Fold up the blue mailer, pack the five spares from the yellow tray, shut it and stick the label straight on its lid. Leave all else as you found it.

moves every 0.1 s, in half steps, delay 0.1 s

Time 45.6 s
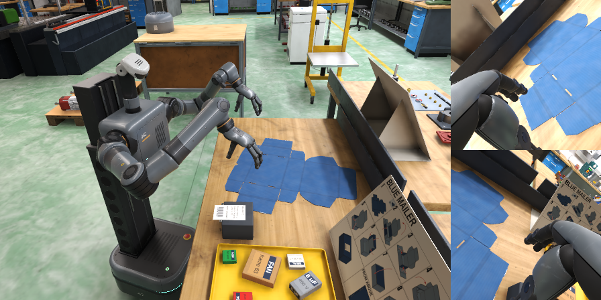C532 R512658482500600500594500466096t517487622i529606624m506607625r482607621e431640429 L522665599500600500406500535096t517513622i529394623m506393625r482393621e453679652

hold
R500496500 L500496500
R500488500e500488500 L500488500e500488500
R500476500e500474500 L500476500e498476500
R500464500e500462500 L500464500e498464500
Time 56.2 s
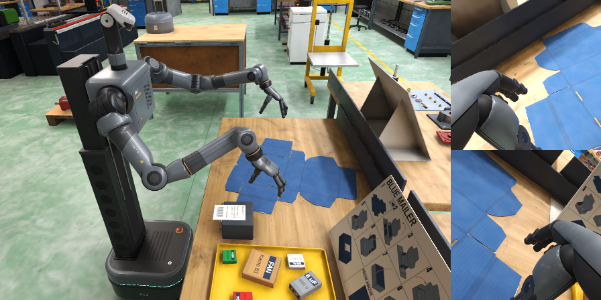C532 R534684477490599503595510470096t517487622i529606623m506607625r482607621e432664466 L558674597484597482404488525096t517513622i529394623m506393625r482393621e457640638

L549552455523508491500e541480453
L540538469521508491500e535480460
L532526478518508493500e526480468
L525518488515506493500e518486475
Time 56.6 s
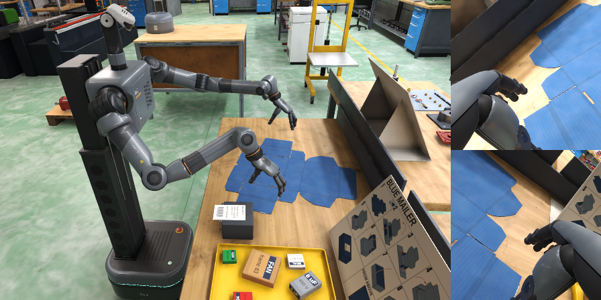C532 R534685477490599503595510470096t517487622i529606623m506607625r482607621e432664466 L567683590487599498405488529096t517513622i529394623m506393625r482393621e465635629

L516508493510504495500
L508504497
hold
hold
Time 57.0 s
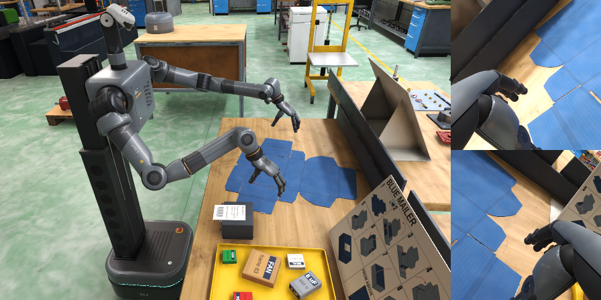C532 R534684477490599503595510470096t517487622i529606623m506607625r482607621e432664466 L569684589490599503405489531096t517513622i529394623m506393625r482393621e467634626

L498500498
hold
R500510500 L500510498
R500530500 L500530500
R502552502 L500552500
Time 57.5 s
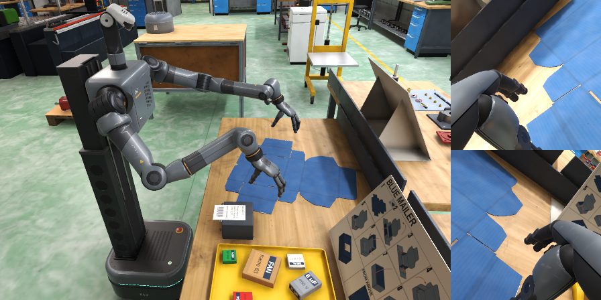C532 R534687477490599503595510470096t517487622i529606623m506607625r482607621e431664466 L569687589490599503405489530096t517513622i529394623m506393625r482393621e467635625

R502566504 L500568498
R502566506 L500566498
R500554504 L500554498
R500542502 L498540500
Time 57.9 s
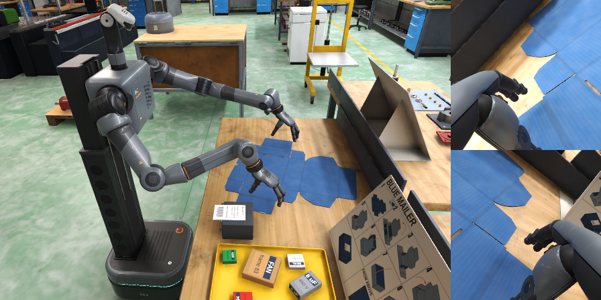C532 R534700478490599503595511470096t517487622i529606623m506607625r482607621e428667468 L569700588489599503405489531096t517513622i529394623m506393625r482393621e466639621

R498536502 L498534500
R498524502 L498526500
R500512500
R502502500
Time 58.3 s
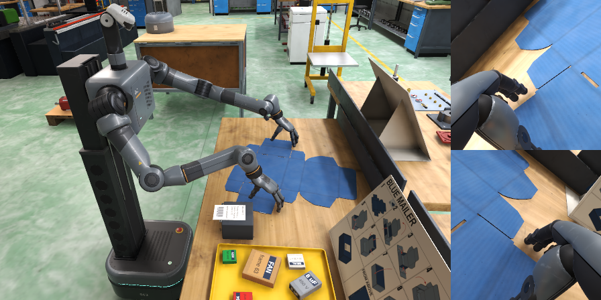C532 R534706478490599503595511470096t517487622i529606623m506607625r482607621e427668468 L569706588490599503405489531096t517513622i529394623m506393625r482393621e466640619

L500498502
hold
hold
R500502500 L498502500
L498504500
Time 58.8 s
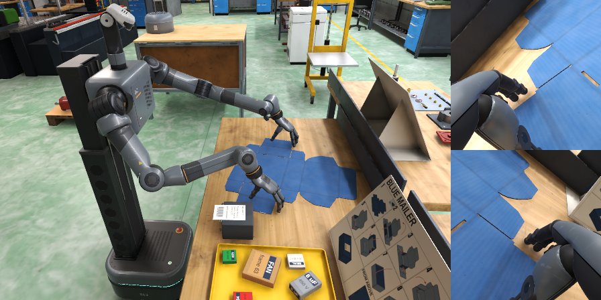C532 R534706479490599503595510470096t517487622i529606623m506607625r482607621e428668468 L569706588490599503405489531096t517513622i529394623m506393625r482393621e466640619

R498504500 L500504500
hold
L500502498
R496504502 L494504498
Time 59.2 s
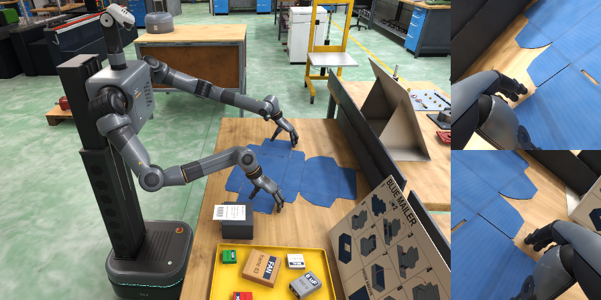C532 R534706479491600503595510470096t517487622i529606623m506607624r482607621e427668468 L569706589490599503405489530096t517513622i529394623m506393625r482393621e466641619

R492504505 L486506495
R485504509 L474504498500498500500
R479504511 L460504503
R471504512500496502500m500498501 L447506510500496500500
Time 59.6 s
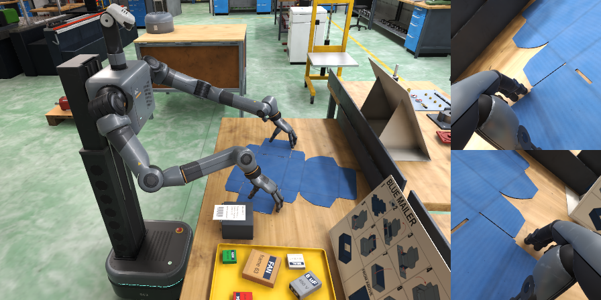C532 R532706480491600503595510469096t517487622i529606623m506609624r482607621e425669468 L565707588490599503405490530096t517513622i529394623m506392624r482393621e462644625

R463504512500494502500m500497501 L439506514502494500500
R455504511502494502500m500496501 L433506516502494502500
R451504511502494502500 L429504513500494502500m500502501
R451506511500492502500m500496501 L429506513500494502500m500503501
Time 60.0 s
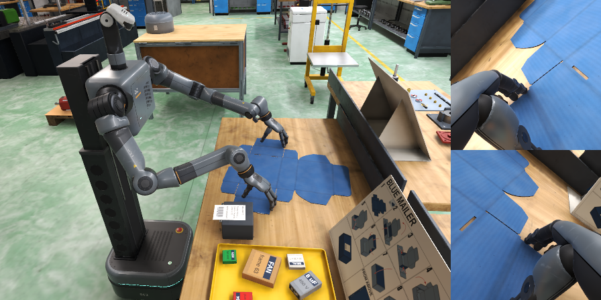C532 R525706482491600503596509473096t517487622i529607623m506609624r482607621e417672467 L552707591491600503404491526096t517513622i529393623m506391624r482393621e451649637

R451506513500492502500m500496501 L429506513500494502500
R451504513502494504500 L429506513500494504500
R451504511502494504500 L431506513500494504500i500501501m500504501
R449506511500492504500m500496501 L431506513502494504500
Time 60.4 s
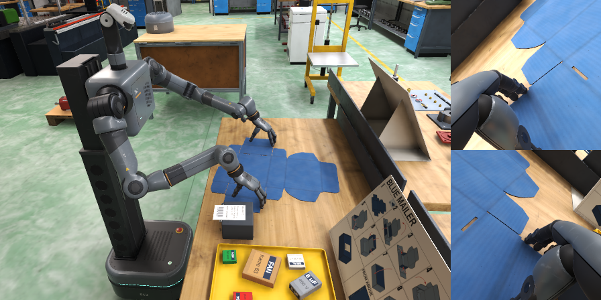C532 R515706484491600502597509477096t517487622i529606623m506608625r482607621e409674466 L537707593491600502403491521096t517513622i529393623m506391624r482393621e440651646

R449506511500492504500 L429508513502494504500
R449506511502494504500m500496501 L429508513500494504500
R449506511502494502500 L429508515500494504500m500504500
R449506513500492502500 L429508515502494504500
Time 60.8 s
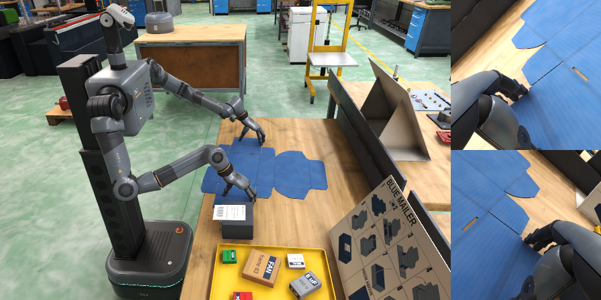C532 R505706486491600502598509482096t517487622i529606623m506608625r482607621e399676465 L523707596492600501402491517096t517513622i529395624m506392625r482393621e428652653

R451506513500492504500 L429506513502494504500
R451504513502492504500m500496501 L429506515500494504500
R451506513502492504500 L429508515500494504500i500498499m500502501
R449506513500492504500 L429508513502494504500
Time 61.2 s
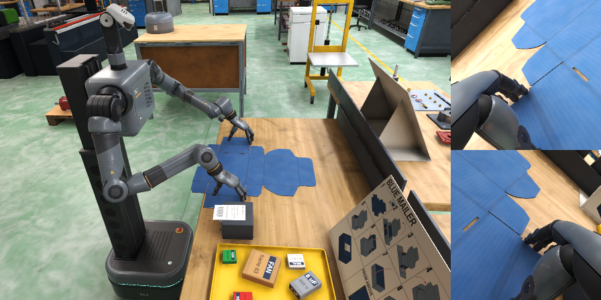C532 R495706489491600501599509487096t517487622i529606623m506607625r482607621e390676464 L508707599491600501401491512096t517513622i529395624m506394624r482393621e416650659

R449506511500494504500 L429506513502494504500m500502501
R455506511502494504500 L435508512500496504500i500497499m500502501
R463506510502494504500m500496500 L443508512500496504500
R475506508 L459508509i500497499
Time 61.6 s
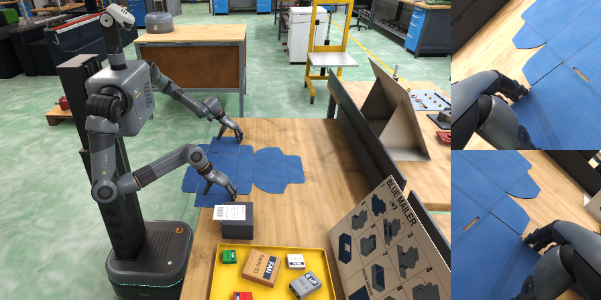C532 R485706491491600501599509492096t517487622i529606623m506607625r482607621e381675463 L495707602492600501401492509096t517513622i529394624m506393625r482393621e405647663

R488506503 L480508505i500498499
hold
Ri500499500m500497501
Lm500504501
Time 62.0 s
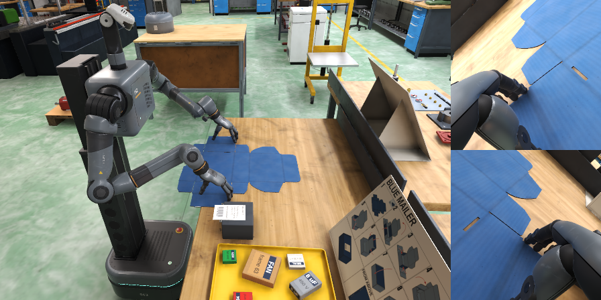C532 R483706491491600501599509493096t517487622i529606623m506606624r482607621e380674463 L491707602492600501401491508096t517513622i529394623m506392624r482393621e403646663

R498496500 L498498500i500498499
R500480500 L500482500m500505501
R504464500 L504466500
R506460498i500501500m500502500 L506460500i500498499m500499499
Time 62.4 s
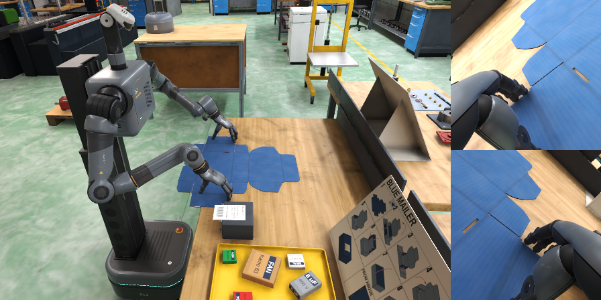C532 R483703491490599501599510493096t517487622i529605623m506604625r482607621e382675463 L491704602490600501401490508096t517513622i529396624m506396625r482393621e404645664

R504468498m500503500 L504470500m500497499
L502486500
R500496502
hold
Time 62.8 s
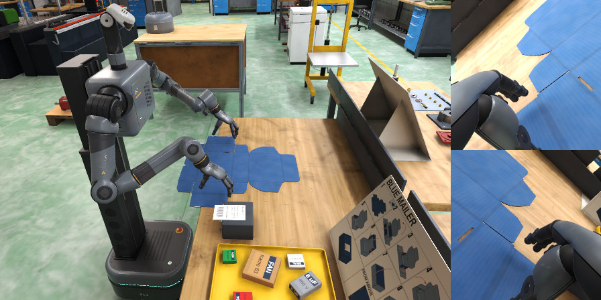C532 R484698491490599501599510493096t517487622i529607623m506606625r482607621e384675463 L492699603490599501401490508096t517513622i529398625m506394624r482393621e405643665

R500500500
R500500500 L500500500500498500500 B497500500
B486500500
B471500501
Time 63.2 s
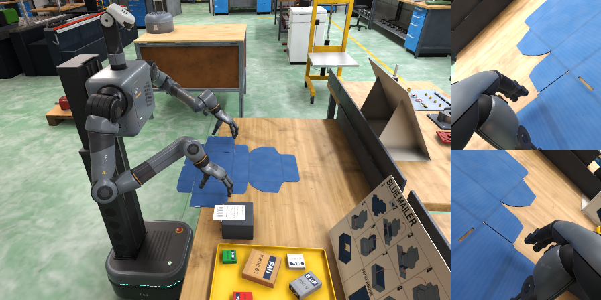C532 R483698491489599501599511493096t517487622i529606623m506606625r482607621e382675463 L491700603489599501401489507096t517513622i529398625m506393624r482393621e403644665

B458500503
B448500504
B442500505
B441500505
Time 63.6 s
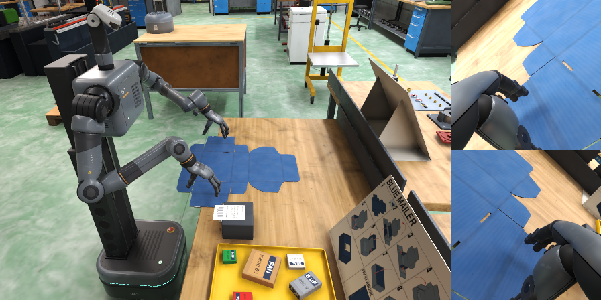C532 R464698493489599501599511493096t517487622i529606623m506606625r482607621e361675465 L472699605490599501401490507096t517513622i529398625m506393624r482393621e381644667

B445499504
R502502500 B452500503
B462500501
B476500500
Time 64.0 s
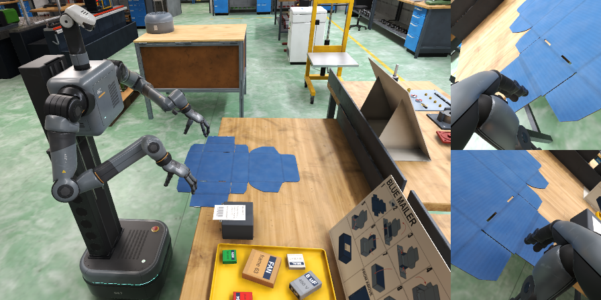C532 R442698497490599501599510494096t517487622i529606623m506606625r482607621e341675466 L448699608490599500401490505096t517513622i529398625m506393624r482393621e359644669

hold
hold
hold
hold
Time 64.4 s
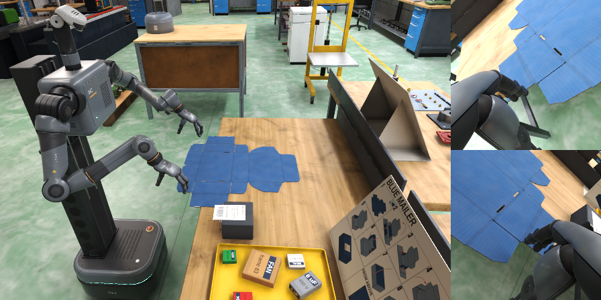C532 R439698497490599501599510495096t517487622i529606623m506606625r482607621e339675467 L445699608490599500401490505096t517513622i529398625m506393624r482393621e356644669

hold
hold
hold
hold
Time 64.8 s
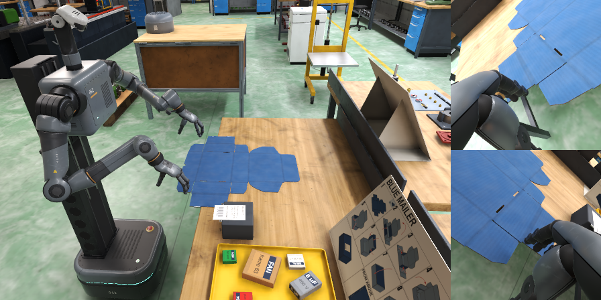C532 R438698497490599501599510494096t517487622i529606623m506606625r482607621e339675467 L444699608490599501401490505096t517513622i529398625m506393624r482393621e357644669

R504480500t500503501i500497501m500497499r500497500 L504480500t500497501i500501500m500504500r500503500
R506462502500498500500t500508502i499491502m500492500r501491500 L506460498498498500500t500492502i499507500m500509500r501509500
R509462511498490498500t500511501i499489501m500489499r501488500 L520458499492492501500t500489501i499510499m500512500r501512500
R515476519496480496500t500511501i499487500m500488500r501489500 L536472500486484505500t500489501i499508499m500512500r501512500
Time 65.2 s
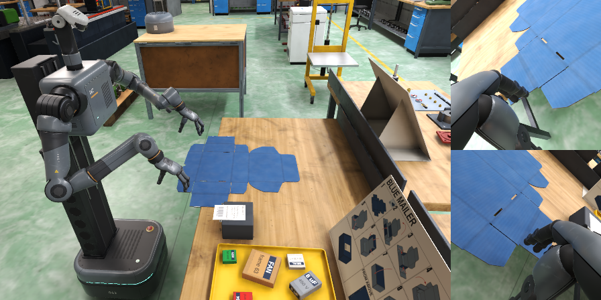C532 R439693497490599500599510496091t517492623i528600625m506601625r483600621e343675466 L445694608490599499401490504089t517508623i528404626m506400624r483399621e358643670

R520490529496472494500t500512500i499490500m500488500r501488500 L548484499480478507500t500488500i499508499m500512500r501512500
R522500534495466492500t500512500i499489500m500488500r501488500 L552492499478474507500t500488500i499511500m500512500r501512500
R520502537495464492500t500504500i500498500m500499500r501494500 L552496499476474506500t500489500i499511500m500512500r501512500
R520502535495464492500t500517500i499490500m500496500r500496500 L552496501476474506500t500491500i500505500m500505500r500505500
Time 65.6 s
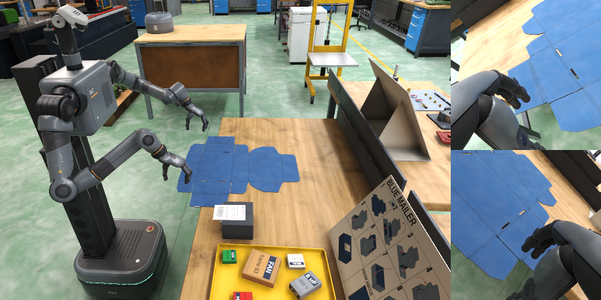C532 R443692504495600495598505517062t517507624i527586625m506586624r484585621e347674463 L456691607486597482402484490060t517493624i527416625m506415624r484415621e365647666

R520504535495466492500t500503500i500498500m500497500 L552496501476472506500t500497500i500503500m500504500r500504500
R520504535495466492500t500510500i500494500m500495500 L554496500476472506500t500497500
R520504537497464492500t500496500i500502500m500498500 L554496500476472506500t500498500i500503500
R520504537497464492500 L552496499476472506500t501486498i499509499m500505499
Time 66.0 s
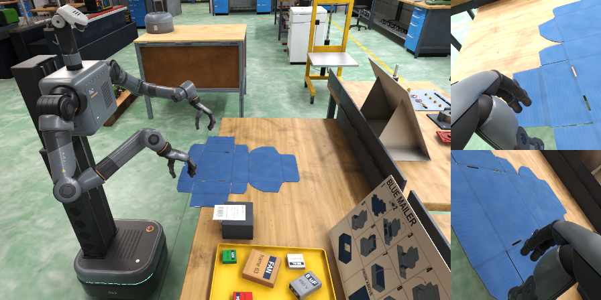C532 R448692511504599490591501542050t517516624i527581625m506583625r484583621e353672461 L467690607486592462407475474049t517487624i526421625m506421624r484420621e371652661

R520504535495464492500 L550498499476472506500t500498500i500502500m500501500
R520502535495464492500 L550498499476474506500t499502500i500497500m500499500
R520502535495464492500 L552498501476474506500
R520502535496466494500 L552498499476472506500
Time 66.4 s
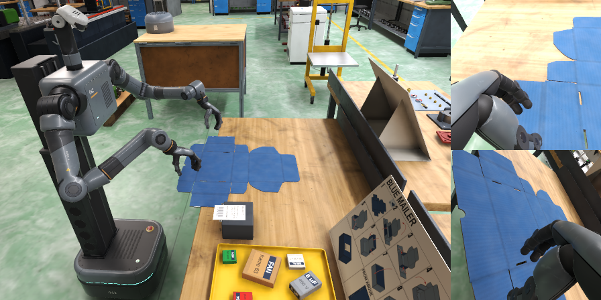C532 R452693519513598488576498565055t517511624i527583625m506583625r484583621e360670459 L478689606491582444415464462045t517483624i526423625m506422624r485421621e378656655

R520504535496466494500 L550496499476472506500
R520504533495464492500 L550498499476472506500t500501500
R520504533495464492500 L550498499476472506500
R520502535497466492500 L550498497476474506500
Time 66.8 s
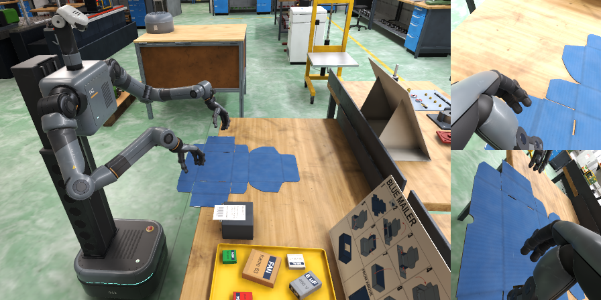C532 R457694527521597488556498582055t517511624i527583625m506583625r484583621e368667458 L490689605500570428426452453048t517485624i526421624m506421624r485421621e384658649

R520502535497466492500 L550498497476474506500
R520504533495464492500 L548498497475472508500e530500476
R520506533495464492500 L548498499475472508500
R518512531496468494500 L550498499476472506500
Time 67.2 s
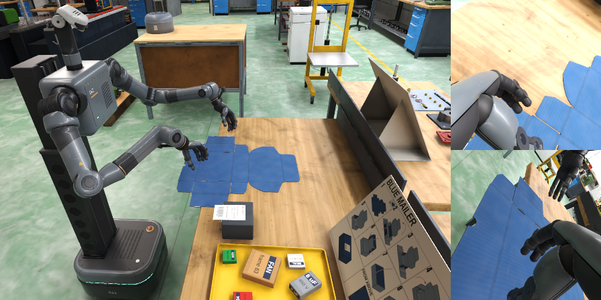C532 R462694534530595491533499594055t517511624i527583625m506583625r484583621e376663458 L501688604511556418439438450048t516485624i526421624m506421624r485421621e391658644

R512532523498478496500 L548500495476472506500
R507550513498488498500 L548498495478472507500
R502550502 L548498497478472507500
R498538500 L548498495476472506500
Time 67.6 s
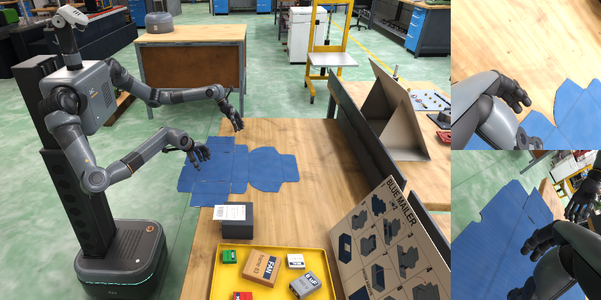C532 R464702539533594493519500598055t517511624i527583625m506583625r484583621e379663460 L513687604526541413453426451048t517486624i526421624m506421624r485421621e398658637

R498526500 L548498495476472506500
R498520500 L548500495476474506500
R500518498 L549510489478476507500
R500518500500500500500 L545522481482478507500
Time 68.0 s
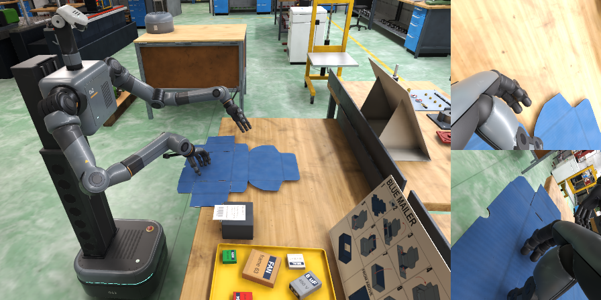C532 R464707539534594494519499598055t517511624i527583625m506583625r484583621e378664461 L524686603541527413466416458048t517486624i526421624m506421624r485421621e405656630

R500512500 L534530478
Ri500500499 L519534479
L507522486500498500500
hold
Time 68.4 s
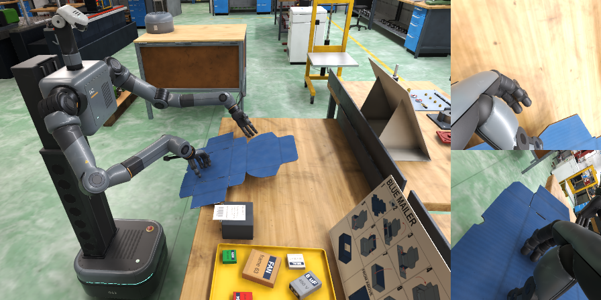C532 R464709539534594494519499598055t517511624i527583624m506583625r484583621e377665461 L530692598547522415471412461048t517486624i526421624m506421624r485421621e409654624

hold
hold
L509506487
Ri500500501 L516512471
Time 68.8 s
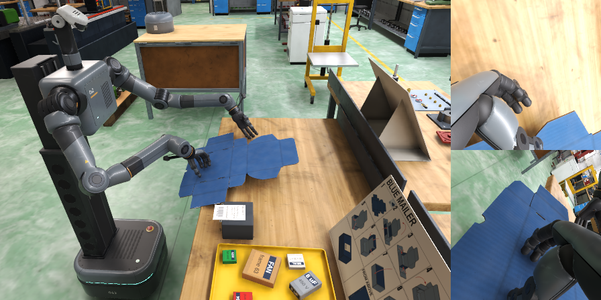C532 R464709539534594494519499598055t517511624i527583624m506583625r484583621e377665461 L530693598548522415471412461048t517486624i526421624m506421624r485421621e409654623

L523510457
Ri500500501 L525506454
L527502452
L525502454
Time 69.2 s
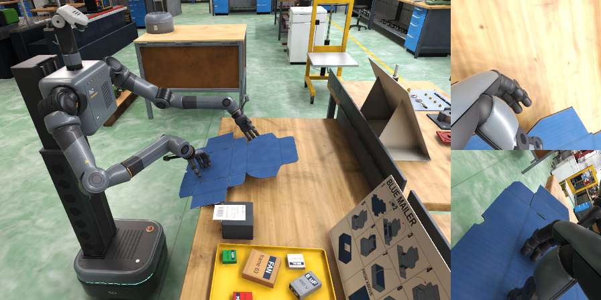C532 R464709539534594494519499598055t517511624i527583625m506583625r484583621e377665461 L535695589548522415471412461048t517486624i526421624m506421624r485421621e415649616

L523500457
R500500500 L520500467
R500488500 L511500481
R500476500 L504498494
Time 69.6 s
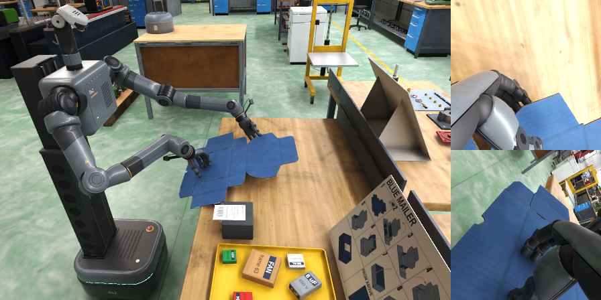C532 R464709539534594494519499598055t517511624i527583625m506583625r484583621e377664461 L540695581548522415471412461048t517486624i526421624m506421624r485421621e420643609

R504468500
R510468499 Li500501500
R532474494
R561482490 L500498500
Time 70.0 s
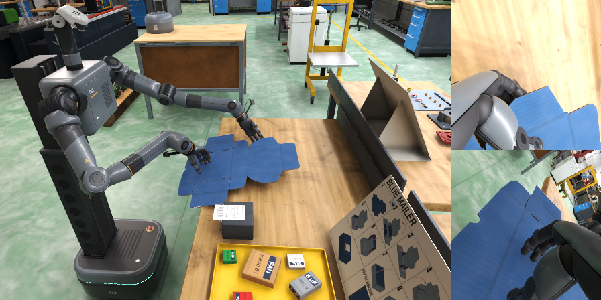C532 R466703538534594494519499598055t517511624i527583625m506583625r484583621e381662460 L540694581548522415471412461048t517486624i527421625m506421624r485421621e420643609

R585486488
R595490486
R579506489
R552524497 L498498500
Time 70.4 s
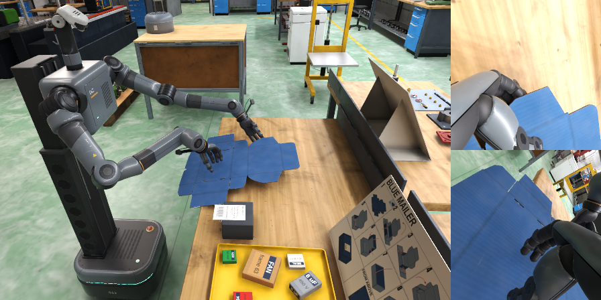C532 R484700536534594494519500598055t517511624i527583625m506583625r484583621e393657466 L540694581548522415471412461048t517486624i526421625m506421624r485421621e420643609

R524532502 L498496500
R506532502 L498496500500502498500
R500532500 L496490500504504494500
R498534498 L492482499509508489500i500502500
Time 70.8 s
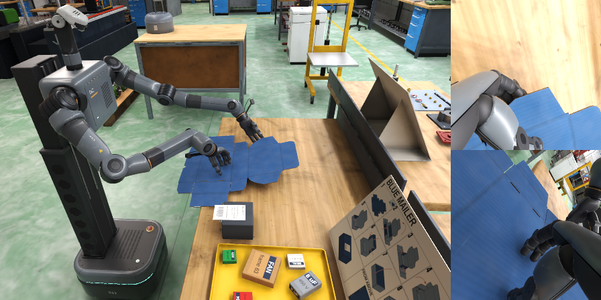C532 R489706536534594494519499598054t517511624i527582625m506583625r484583621e395657469 L540694580547522415470413461049t517486624i527420625m506421624r485421621e419644610

R496530496i500502500 L486472499511514481500
Ri500504500 L482468499514518477500i500503500
L476464498516520473500i500504500m500501500e459540543
Ri500505500 L470460498516520471500
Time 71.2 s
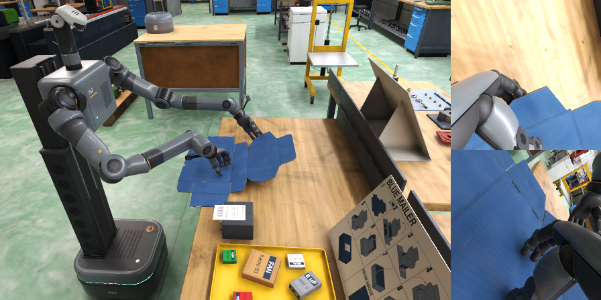C532 R489706537535594496519497598054t517511624i527580624m506583625r484583621e394657469 L535687580542524412454422457049t517486624i527419625m506420624r485421621e412653618

L466458500514520471500
R496528496i500505501 L464460500514522473500i500504500m500502500
Ri500506501 L460464499514522471500
L456468501512522471500i500504500
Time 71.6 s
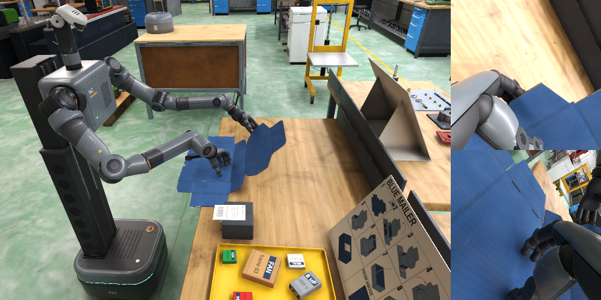C532 R489706536535594497519496598054t517511624i527581624m506583625r484583621e394657469 L527678580533526410433439457048t516486624i526421625m506421625r484420621e403659626

Ri501507502 L454472503510522471500
L454474505510522473500
L451480507510522473500i500502500
Ri501508501 L447484507510524473500i500501500r500502500
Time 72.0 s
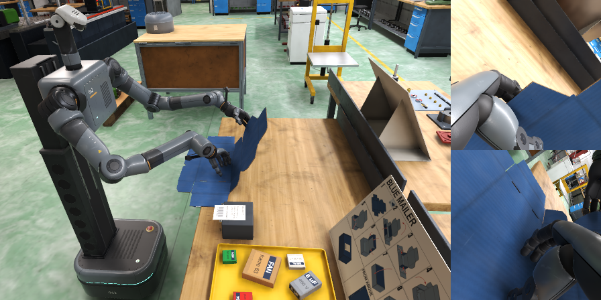C532 R489706536535593497519496598054t517511624i527581625m506583625r484583621e394657469 L515672581525528407415460465047t516486624i526423625m506421625r484420621e393663634

R498530498 L443490508510524473500
Ri501508500 L443494510508524472500i500499500r500503499
L443500510508522472500i500498500
R498530500i501509500 L445504510506522474500
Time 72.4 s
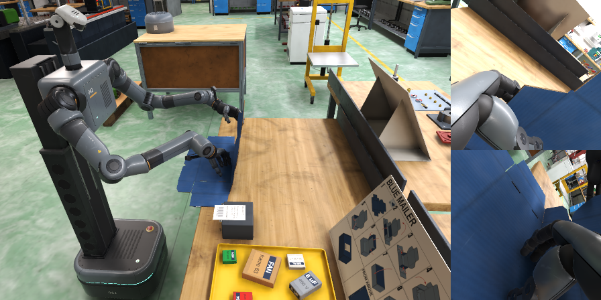C532 R489706536535594497519496598054t517511624i527581625m506583625r484583621e394657469 L502669582515530406404481478047t516486624i526423625m506421625r484420621e382664643

L455506509505520480500m500499500e466494534
L469506508505514486500i500499500m500499500r500503500e476494524
Ri501510500 L486504505e487496511
L498504502500502498500r500504500e496498504
